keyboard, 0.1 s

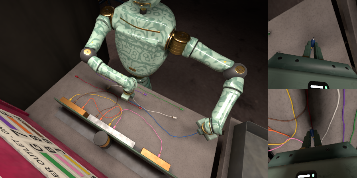R -23 799 401, -9 100 4, 45 1 89, 12. L 457 781 171, 24 97 9, 34 0 -94, 11. Base. Camera 842, 3 85 52, 100 -4 0

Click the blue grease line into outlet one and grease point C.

R> a5 r11 s3 q3 x12 L> a16 r8 w1 e4 x11
